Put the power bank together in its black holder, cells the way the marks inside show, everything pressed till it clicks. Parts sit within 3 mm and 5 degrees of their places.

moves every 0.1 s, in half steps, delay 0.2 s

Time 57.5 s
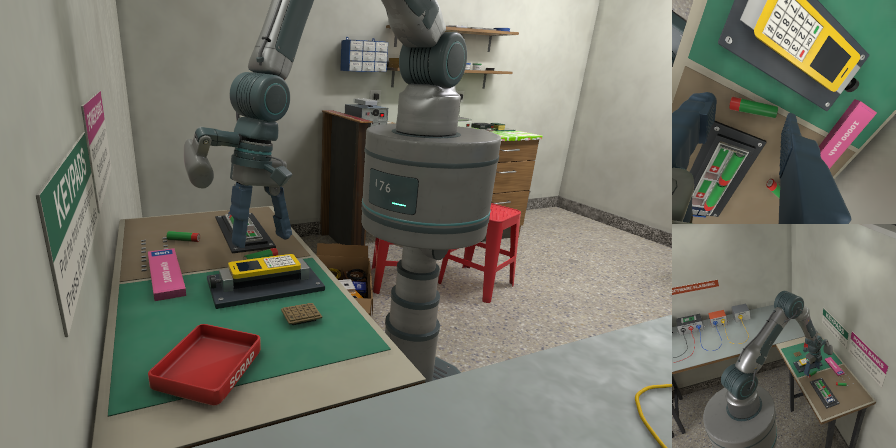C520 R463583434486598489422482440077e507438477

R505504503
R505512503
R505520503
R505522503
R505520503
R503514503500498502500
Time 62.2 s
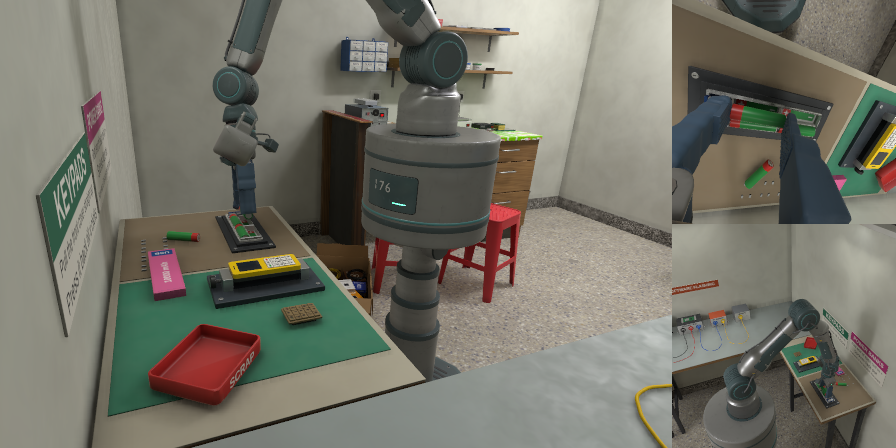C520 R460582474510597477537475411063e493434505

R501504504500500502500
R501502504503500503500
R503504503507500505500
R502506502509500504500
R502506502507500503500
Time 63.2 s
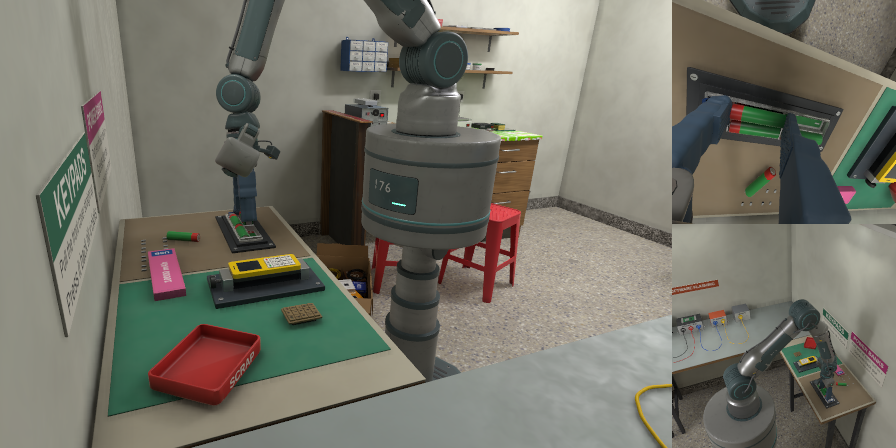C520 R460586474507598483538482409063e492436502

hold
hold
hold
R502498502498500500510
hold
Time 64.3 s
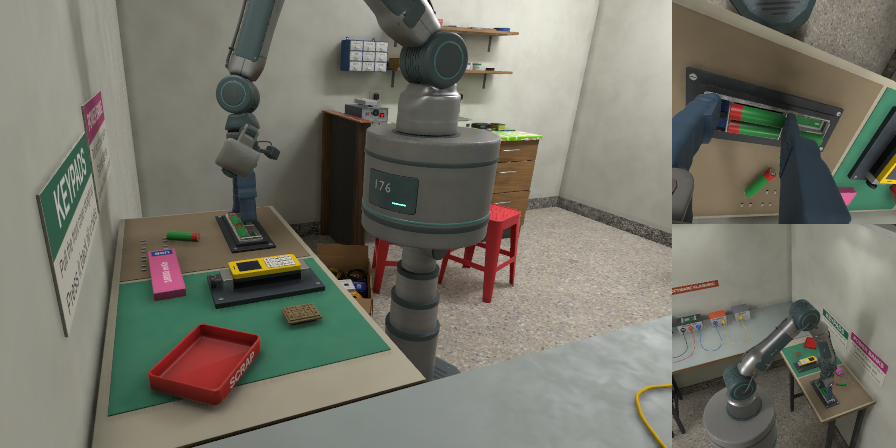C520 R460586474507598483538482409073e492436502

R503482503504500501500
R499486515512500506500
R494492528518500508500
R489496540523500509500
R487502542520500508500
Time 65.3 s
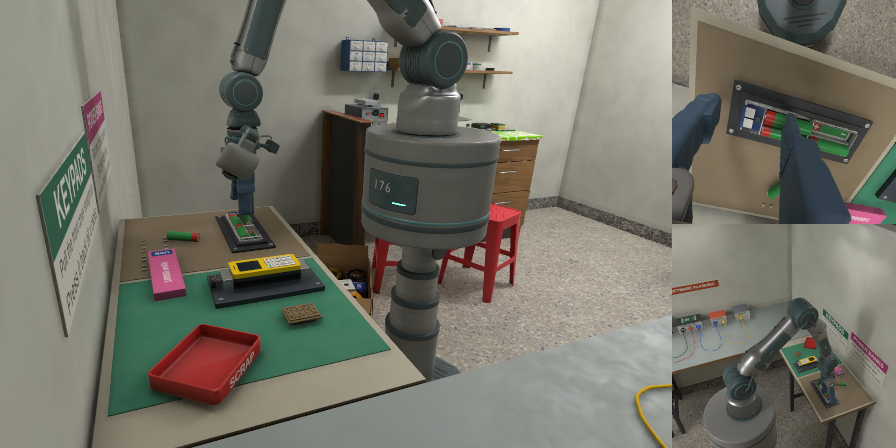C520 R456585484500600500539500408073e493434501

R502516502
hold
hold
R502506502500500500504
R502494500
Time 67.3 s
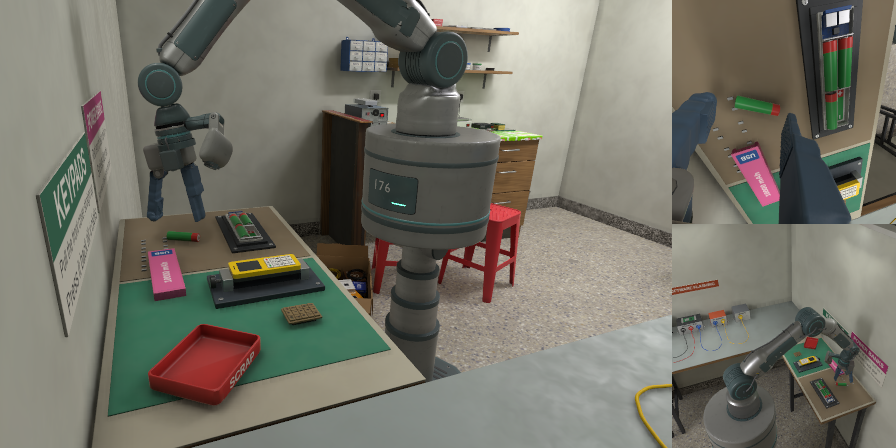C520 R437582460519598498598481490077e484451493

hold
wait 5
R504500501
R507504503
R507512503
R505518503
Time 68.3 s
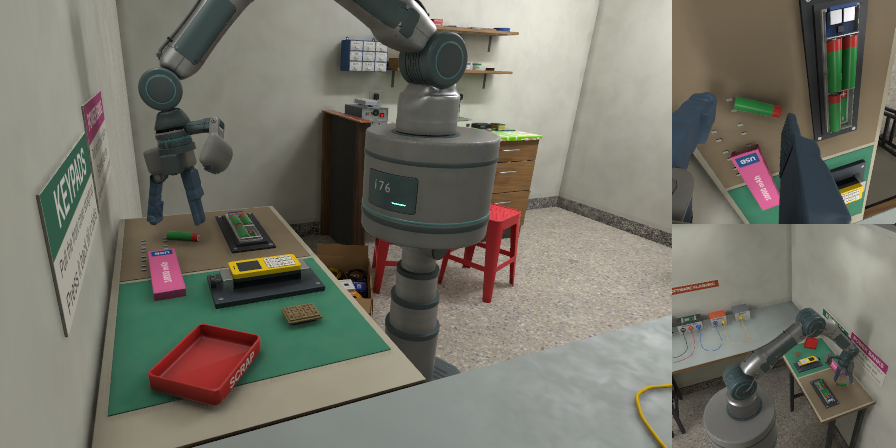C520 R437583460519598498598481489077e484452493

R504522501
R502520502
R500514500
R500506500
hold
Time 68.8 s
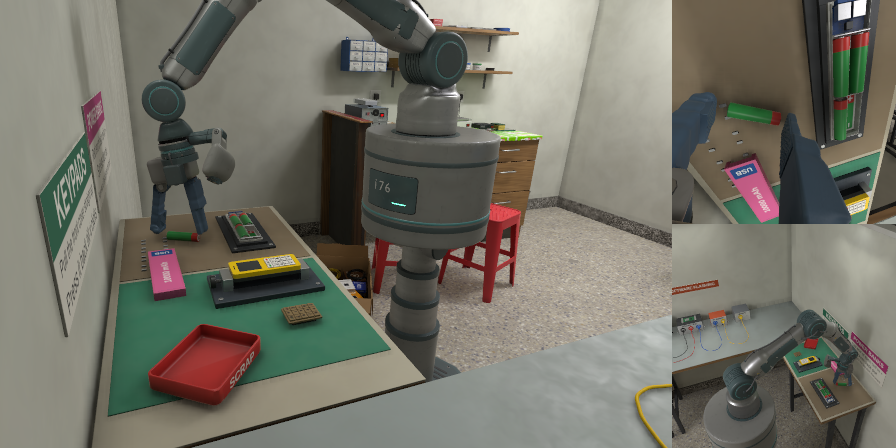C520 R437589461519598498598481489077e482455493

R502498502
R502498502500500502482
hold
hold
R502496500
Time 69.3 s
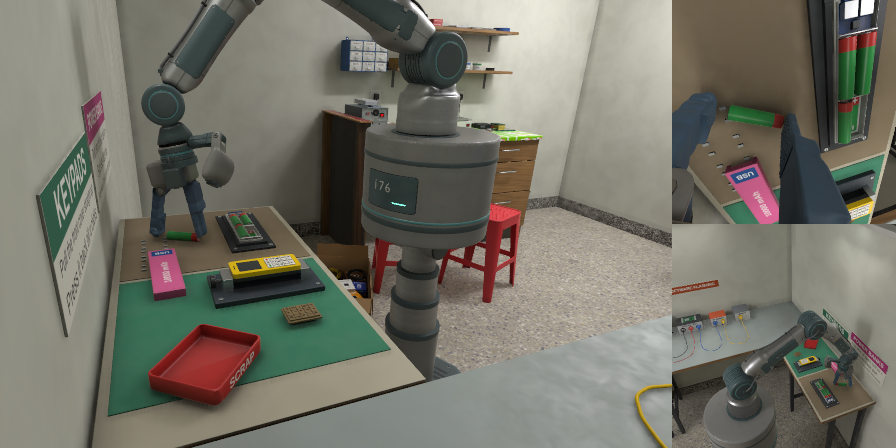C520 R437590461518598498598482489077e482455492

hold
hold
R502496500500500500493
R502498500500500500504
hold
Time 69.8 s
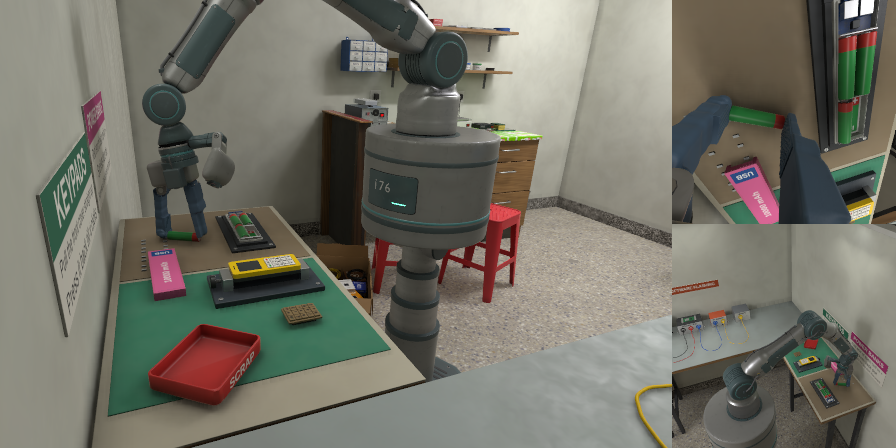C520 R437590461518598498598482489063e482455492

hold
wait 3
R504486501
R504472501500496500500
R507450505500486500500
R514438507500474498500
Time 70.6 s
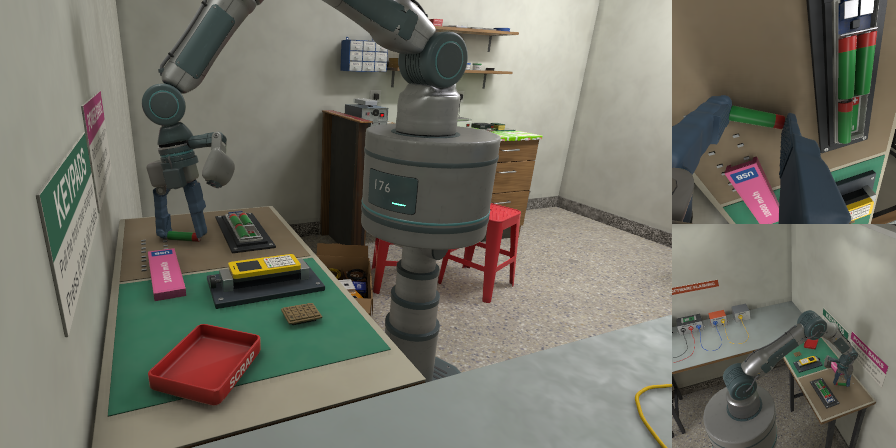C520 R437589461518598498598482489063e483455492

R523448511500454498500
R530470516502436498500
R533486517502424498500
R535494521502418498500
R535496521502416498500
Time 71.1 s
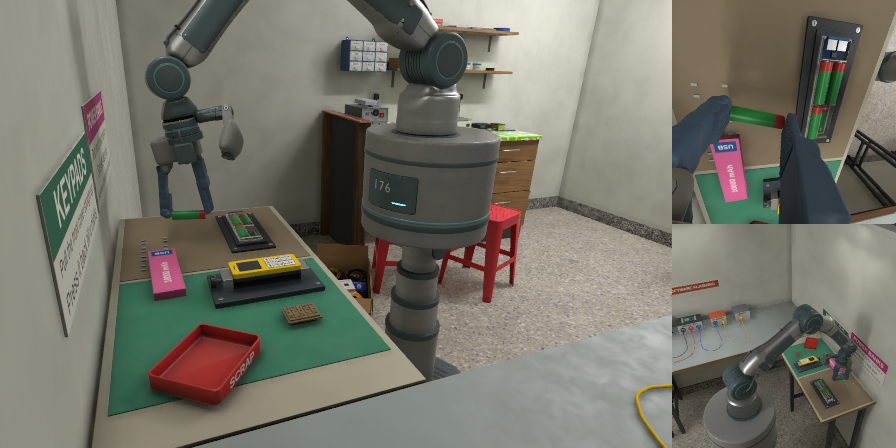C520 R442577464519598506593480530063e489445493

R535498521504414499500
R535498521504414499500
R535498521504416499500
R533496519502416500500
R533496519502418500500
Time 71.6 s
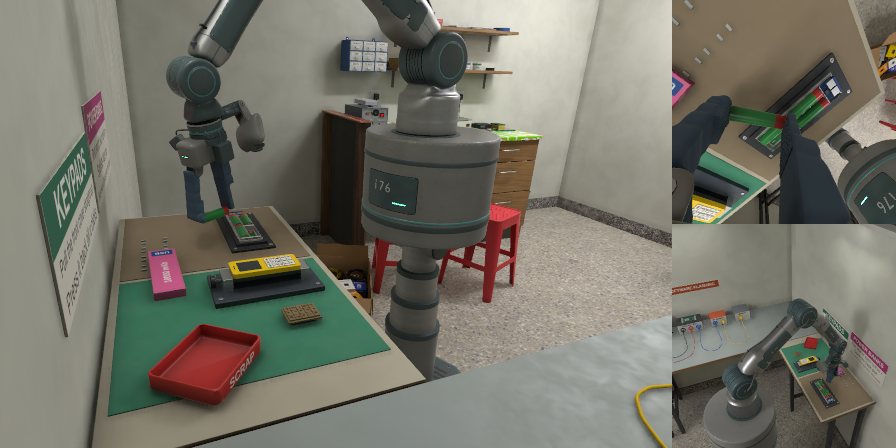C520 R450577469511598519549478584063e494441490

R530496516504422501500
R528498514504430501500
R521502512502448500500
R512504509500468500500
R507510505500484500500
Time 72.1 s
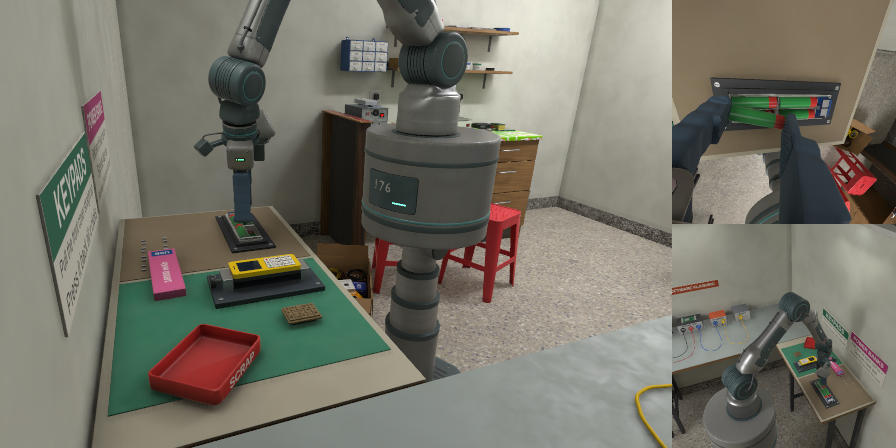C520 R459577473493597524473475593063e503433488

R504516501
R502514502
R500506500
R502500502
hold
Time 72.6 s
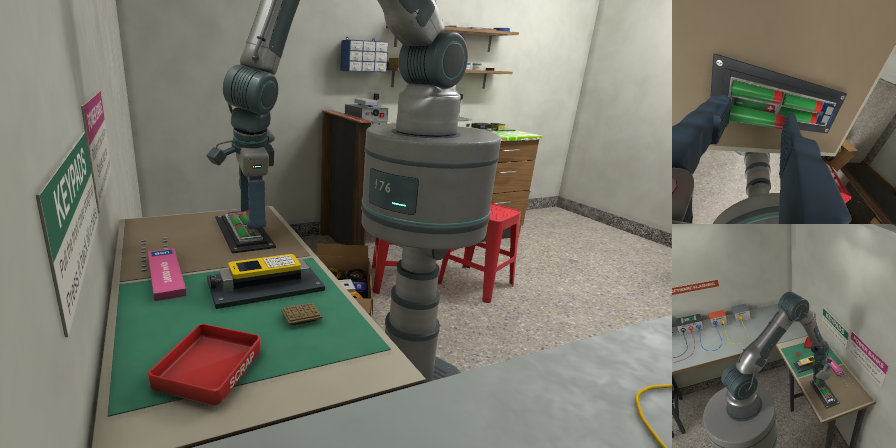C520 R460581474491597523463475590063e502434487

hold
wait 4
R502504498500498500500
R501510496
R501512496
R500510498
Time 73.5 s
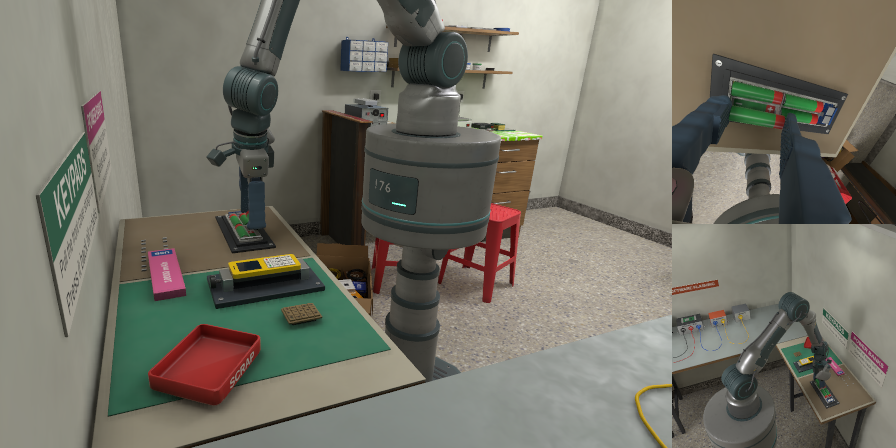C520 R460581474491597523463475590063e502435487

R502504498
R503502497496500501500
R503502497494498499500
R502504500491500496500
R502504502491500496500
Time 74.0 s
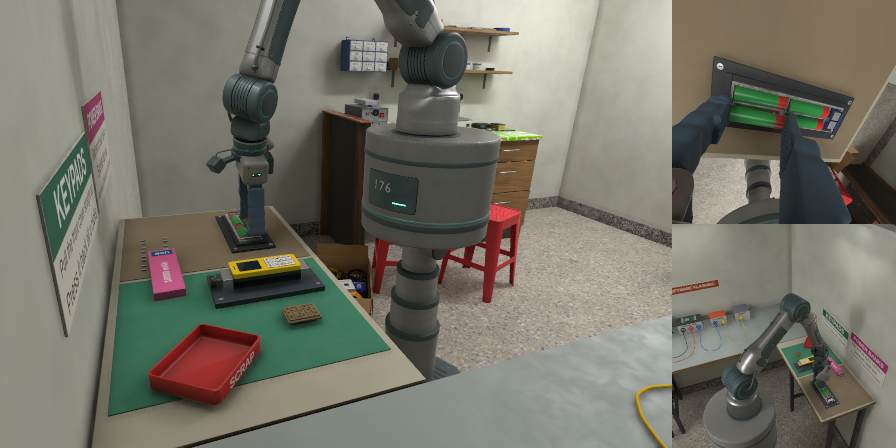C520 R460584472491597522463476590063e501437486

R500504502
R500502502
R502502502
hold
hold
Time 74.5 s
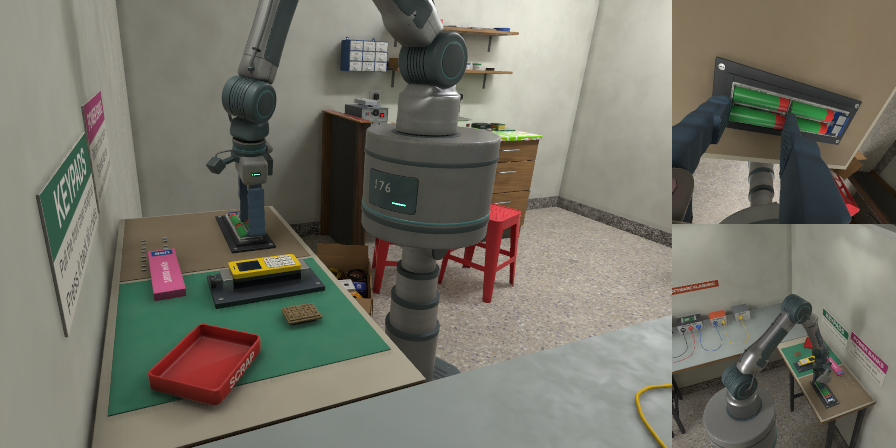C520 R460586473493598517462481590063e499437487

R502498502
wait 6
R500500502500500500510
R500500502500500500509
hold
hold
R502496502
R501494504
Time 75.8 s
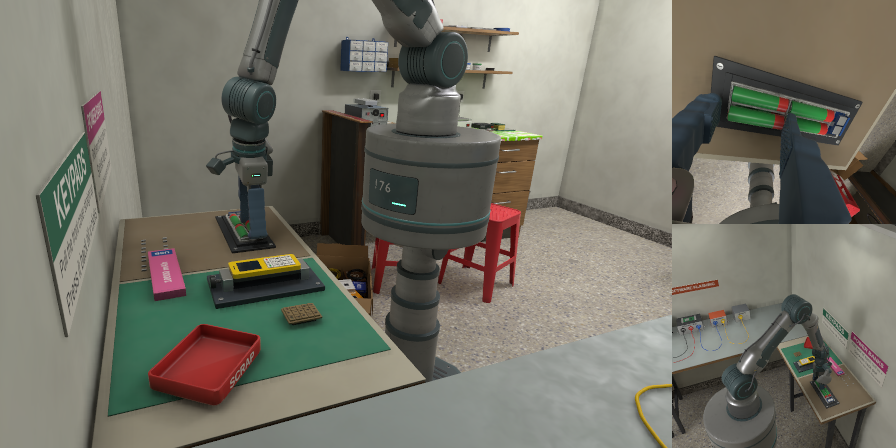C520 R460586473493598517462481591072e499437487

R501490504
R501484504
R505484497493502497500
R511488485484508493500
R514492472480510492500
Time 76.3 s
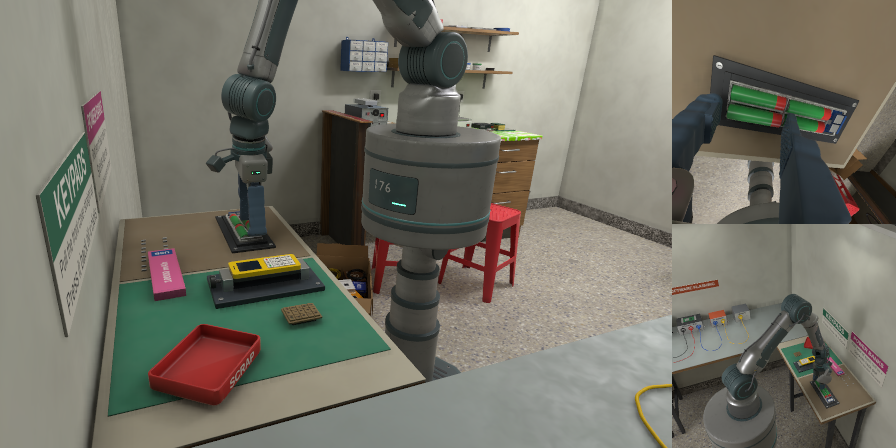C520 R460584473493598517462482591072e500435489

R520496461477510491500
R520504463482508492500
R515512476
R509516488
R505516495
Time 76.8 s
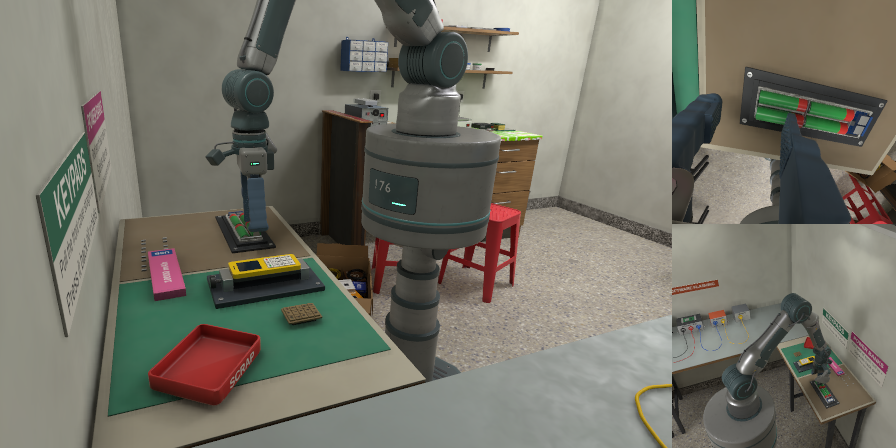C520 R463584466500600501469499595072e500434491

R502516500
R502514502
R502516502
hold
hold
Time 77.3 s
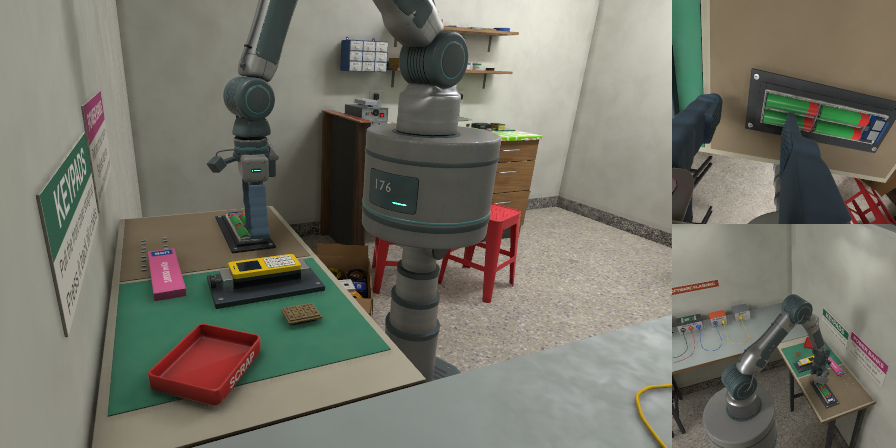C520 R464586464500600500469500595072e499437489

R502506502498500500488
R500494498498502500500
R496470491500512500500
R489450480502526500500
R477458460502546502500
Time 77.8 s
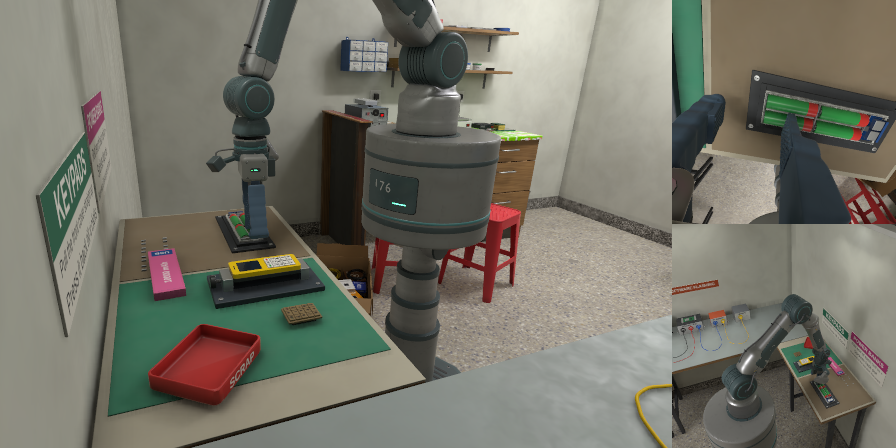C520 R464586464500600500471500596061e499436489

R464482441504564501500
R455496428506576499500
R452498423506584499500
R453496420506588499500
R455496420505586497500
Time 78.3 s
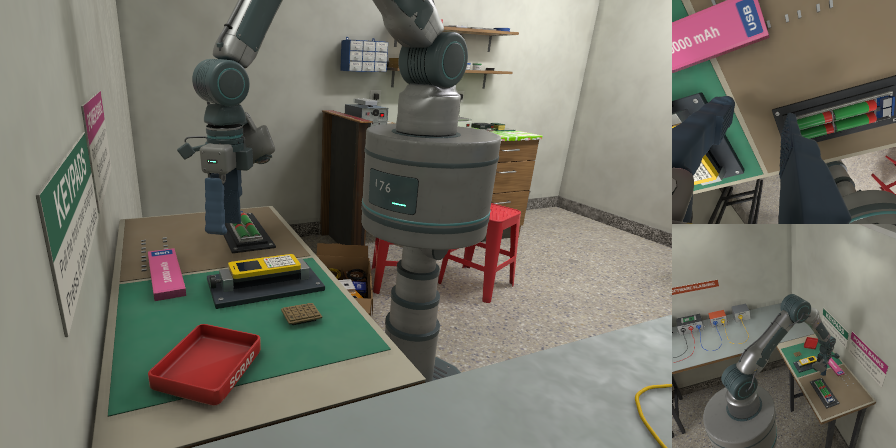C520 R453579447502600505533495594060e499441483

R456496424503582497500
R458498432502576498500
R470502449500558498500
R480508468500538500500
R492518483500518500500
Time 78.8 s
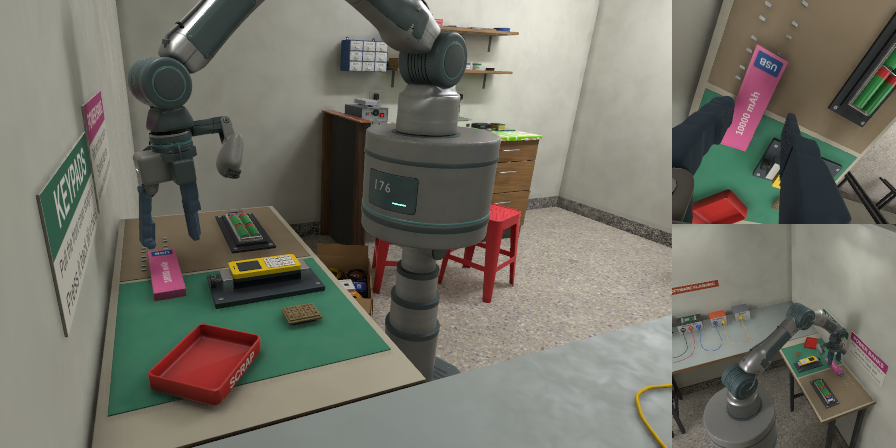C520 R442579429509599505585490552060e494455476

R499526494498506500500
R500522500
R500512502
R502504502
R502500502
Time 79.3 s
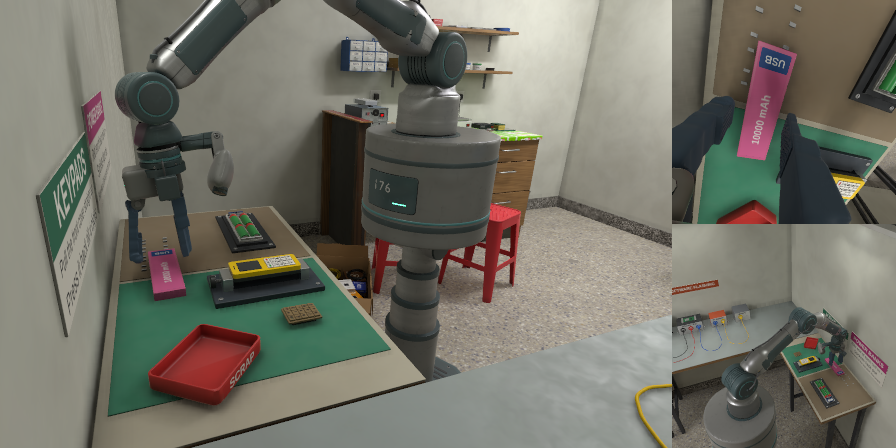C520 R440585425510599504591490541060e492463473

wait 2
R500500502
R500504500
R500512500
R500518500
R500522502
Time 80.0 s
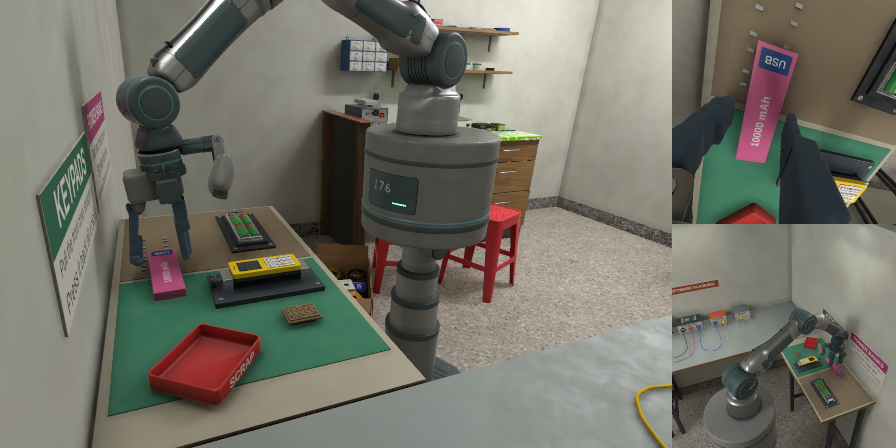C520 R439586425509599504591490541060e491464473

R500522502
R500514500
R500506500
R500500500
hold
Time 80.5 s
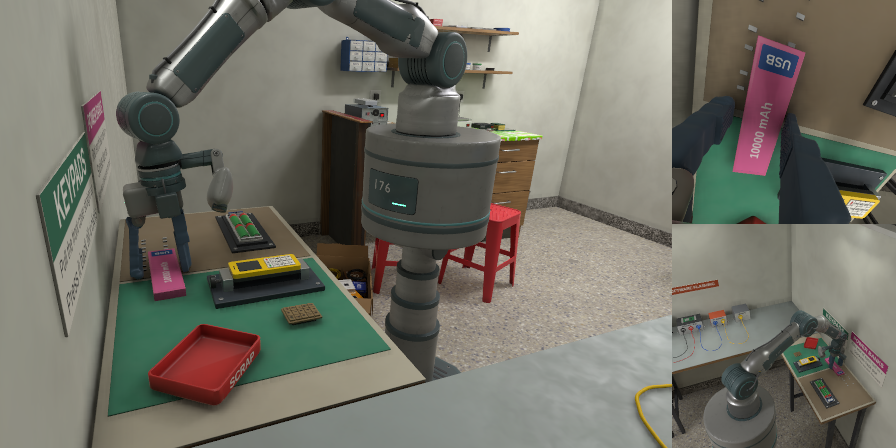C520 R439592425509599504591490541060e490468472

hold
R502498502500500500480
hold
hold
hold
hold
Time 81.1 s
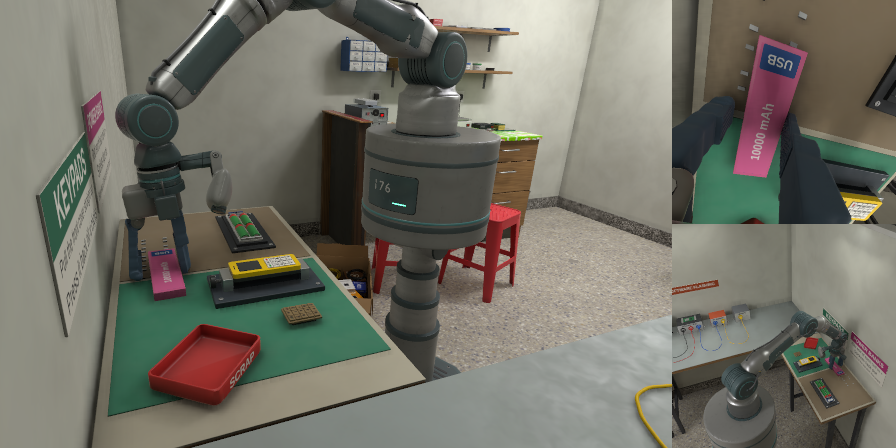C520 R439592425509599504591490541058e490469472

hold
hold
R502496502500500500490
hold
hold
hold
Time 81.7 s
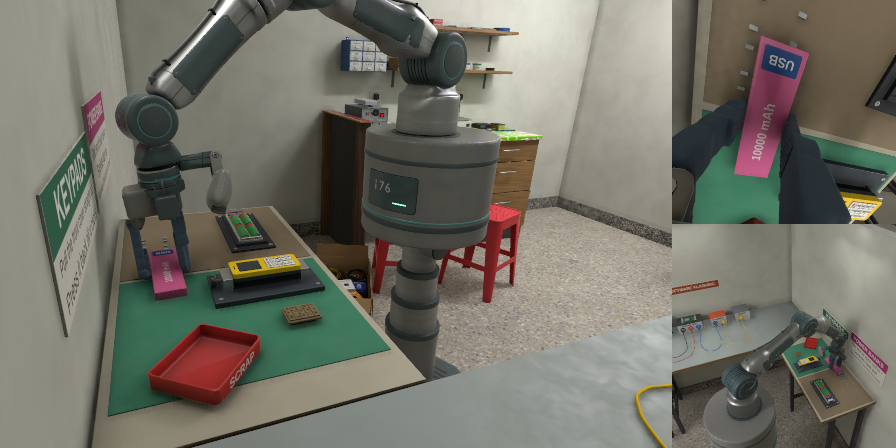C520 R439592425510599504591490541046e490469472

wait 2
R502486502
R503472505
R508448519500500502500
R517430537498500502500
R529436563499502504500
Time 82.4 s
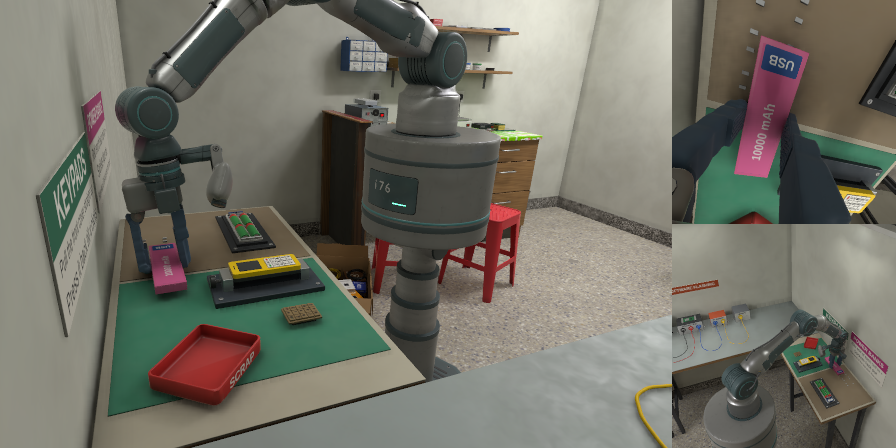C520 R439587427509600504591490541046e491463474

R540460585499502504500
R545482600497502505500
R545494609497502507500
R548498610497502507500
R549498608499502506500
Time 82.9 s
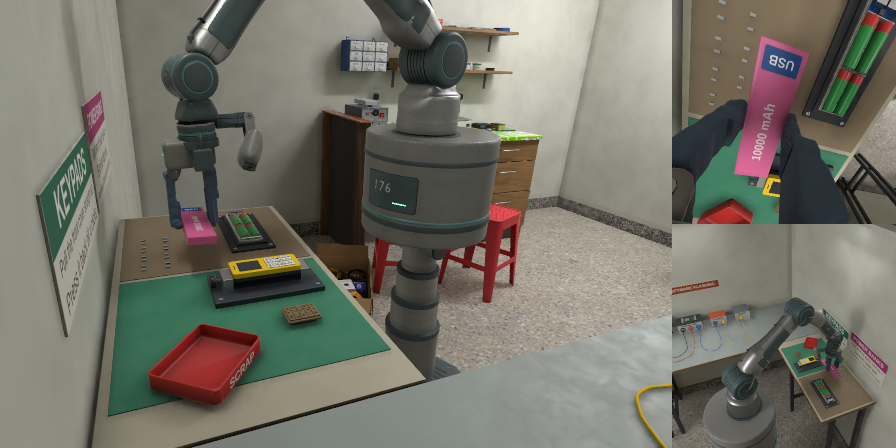C520 R448577447504600501591496540046e496444484

R546498602499502506500
R542500593499502504500
R532504571499502504500
R523510548
R512520524
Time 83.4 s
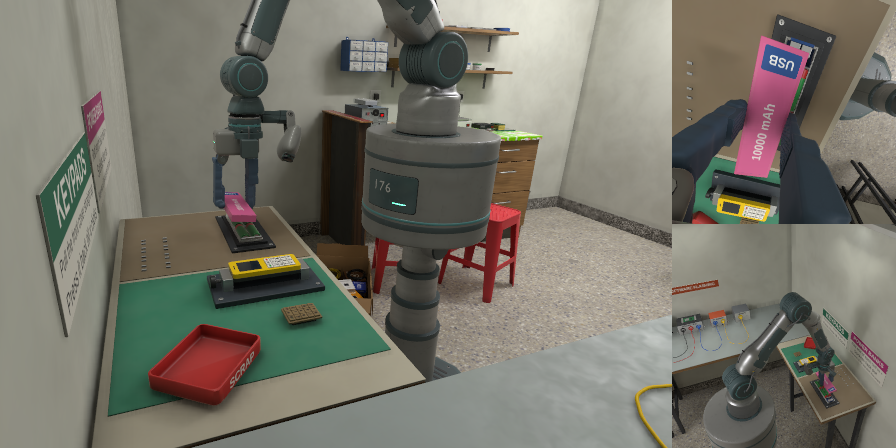C520 R460578474498600498592503539046e501430497

R504530507
R502526500
R502514500
R502504502
hold
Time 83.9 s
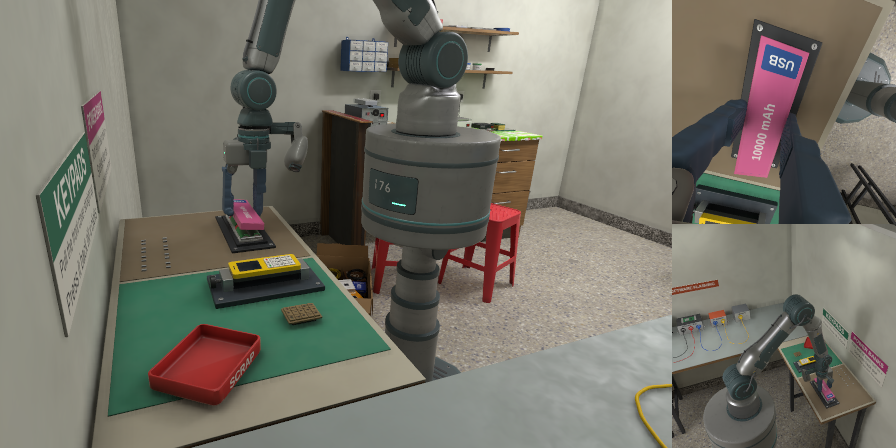C520 R462584478498600498592503538046e497432498

hold
hold
hold
hold
R502496498
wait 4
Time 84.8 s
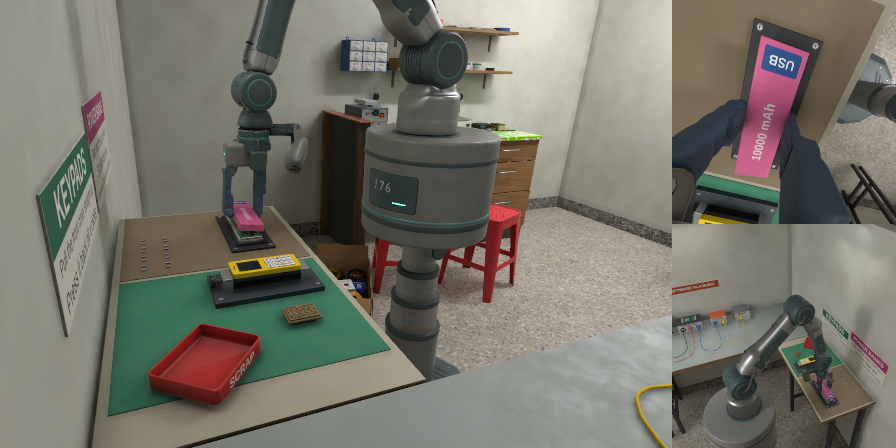C520 R462584478497600498592503538046e497432498

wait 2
R502504502498500500500
R503510503
R503510503
R500508500498500500500
R500504498
R498500498
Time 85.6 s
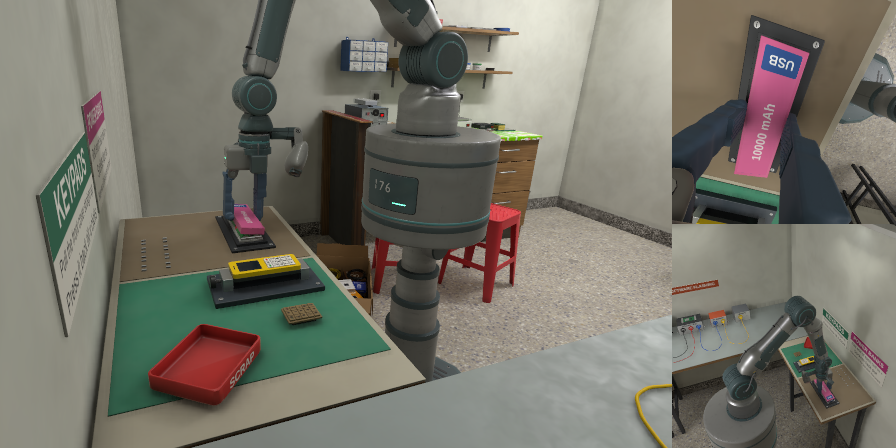C520 R462587478497600497592503538046e496434498

R498498498
R498498498
hold
hold
R500498500503498495500
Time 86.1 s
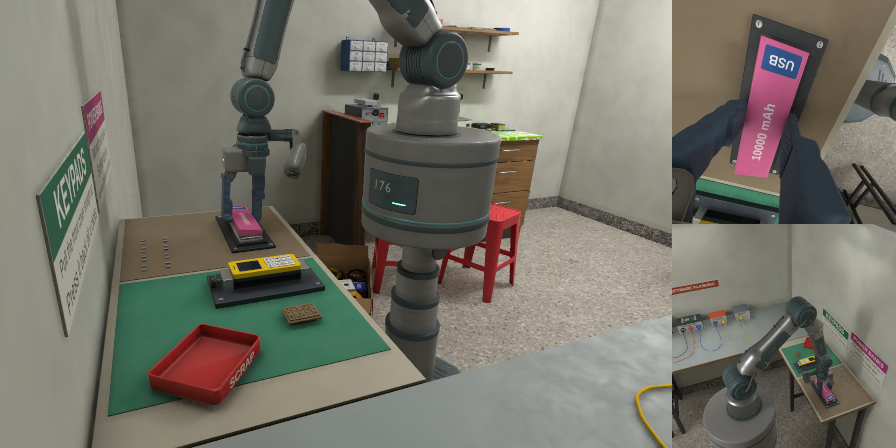C520 R461587478498600497593503538046e495435498

R502498502506498488500
R504498501505498487500
R504498501505500487500
R502496502504500491500
R500498502503500495500
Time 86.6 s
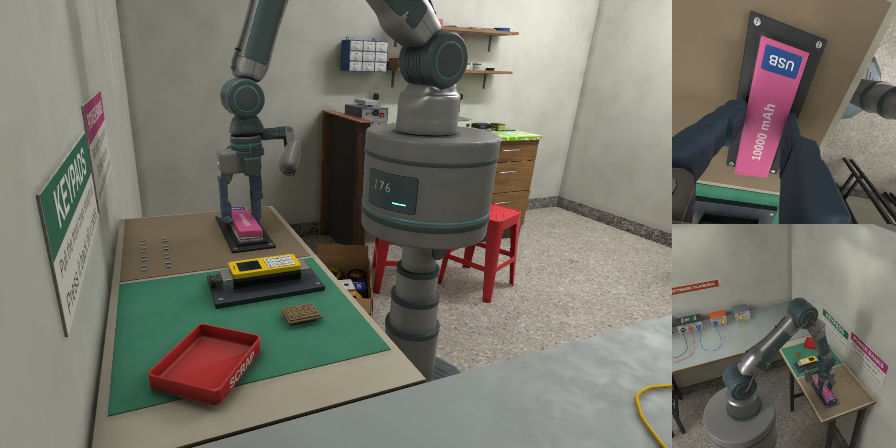C520 R461587478506600501592494538046e494436497

hold
R502500502502500500500
R504502501
R504502499
R502500500
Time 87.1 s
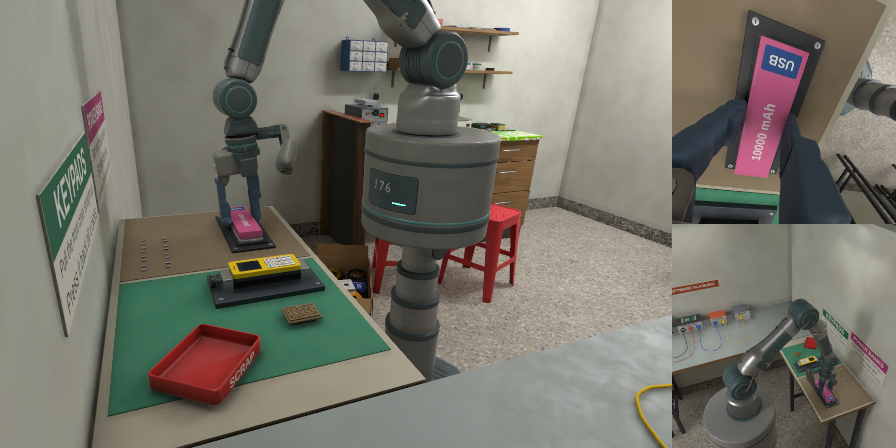C520 R461588479510599503592489538046e492438497

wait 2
R502502500
R502504500
R502508500
R502512502
R502514502
R502516502
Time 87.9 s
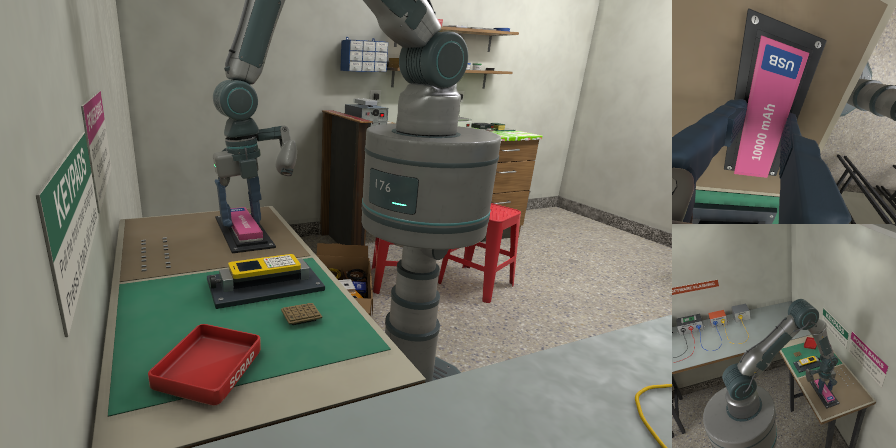C520 R461588478510599503592490538046e492438497

hold
hold
R502508502500500498512
R504500501
R506496501
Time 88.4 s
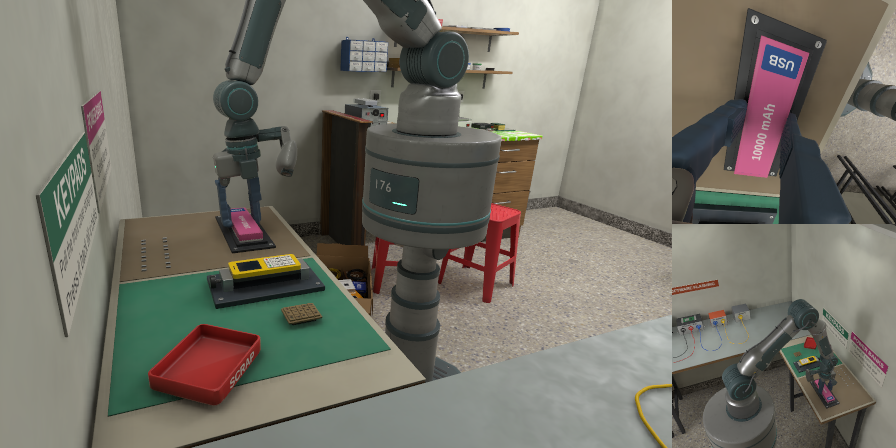C520 R461588478510599503592490538046e492439496

R507494503
R507482503
R505468503500500500533
R507448503
R510428506
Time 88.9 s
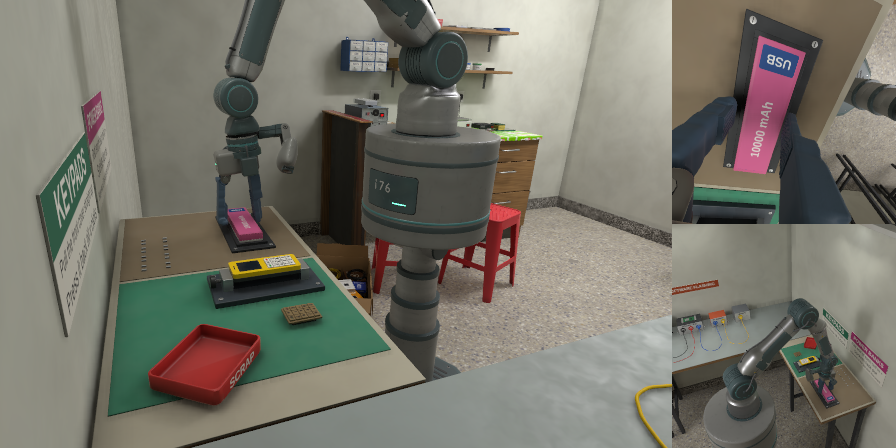C520 R462585479510599503592489538072e494436498

R516414509
R521410512
R526420515500500500500
R524434515
R519454512
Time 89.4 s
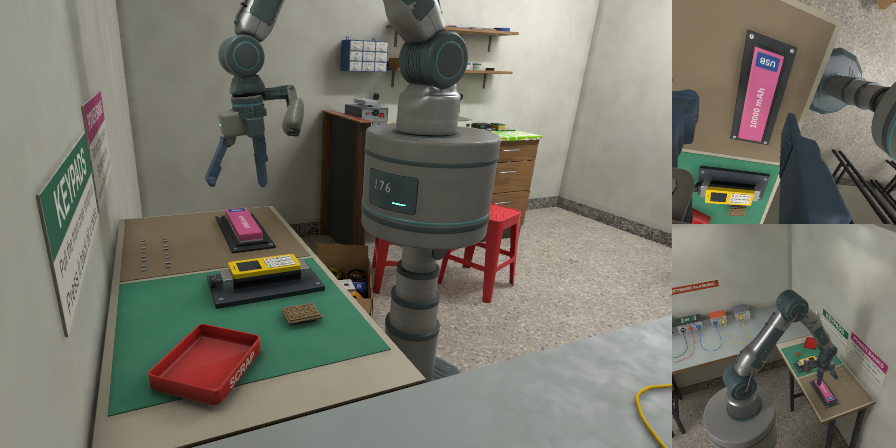C520 R466564481510599503592490538090e507421505

R514472507
R507486503
hold
hold
hold
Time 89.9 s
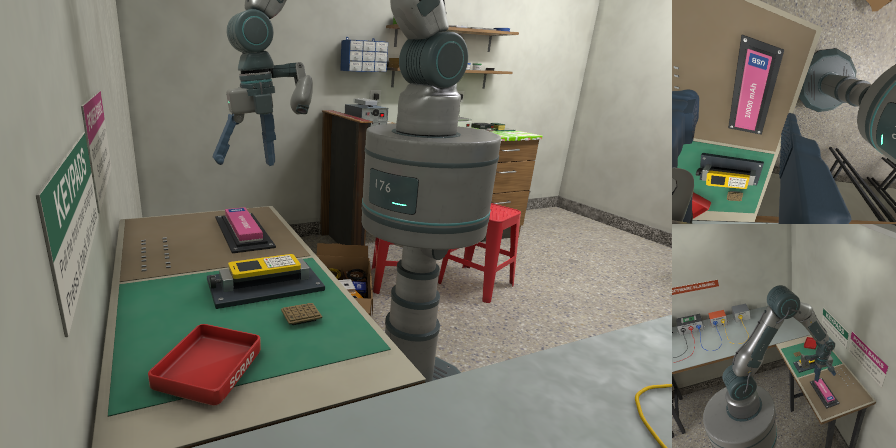C520 R469557483510599503592489538090e513416508

hold
hold
hold
hold
hold
